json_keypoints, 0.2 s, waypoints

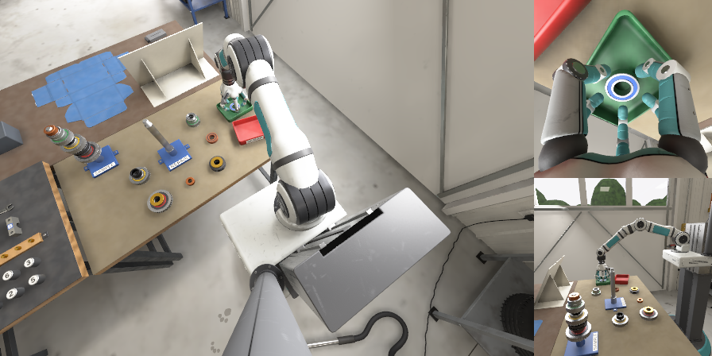R 729 -103 834, 0 0 -100, 99 -17 0, 68, tips 0 -42 147, 40 -13 146, 24 34 147, -25 34 147, -40 -13 146. Base. Camera -7 155 1645, 32 -21 -92, -53 -85 0
{"arm": {"points": [728.5, -103.3, 954.4, 685.6, -95.7, 834.4, 772.0, -110.2, 834.5], "thumb": [0.0, -41.7, 146.6], "index": [39.6, -12.9, 146.5], "middle": [24.3, 34.0, 146.6], "ring": [-24.6, 33.9, 146.6], "little": [-39.8, -12.9, 146.3]}, "base": [0.0, 0.0, 0.000]}

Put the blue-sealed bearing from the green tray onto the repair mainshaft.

{"arm": {"points": [728.0, -103.3, 944.4, 685.1, -95.6, 824.2, 771.8, -110.2, 824.5], "thumb": [0.0, -41.9, 146.7], "index": [39.3, -12.8, 146.7], "middle": [24.5, 33.8, 146.8], "ring": [-24.7, 34.2, 146.7], "little": [-39.7, -12.9, 146.5]}, "base": [0.0, 0.1, 0.000]}
